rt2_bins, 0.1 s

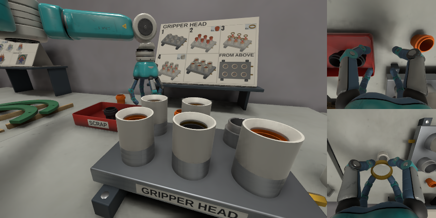R 441 -144 181, 1 0 -100, 45 89 1, 43, tips 0 -27 123, 28 0 123, 0 29 123, -28 0 122. L 484 342 88, 0 0 -100, 89 -45 0, 66, tips 0 40 123, 39 0 123, 0 -40 123, -39 0 123. Base. Head 34 21. Camera 155 52 217, 78 52 -35, 56 -83 0

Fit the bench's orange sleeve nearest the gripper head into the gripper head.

0 128 128 128 128 128 128 198 128 128 128 128 128 128 128 128 128 128 128 128 137 112 128 128 128 128 121 128 128 128 128 128 128 128 128 128 128 128 128 128 128 128 128 128
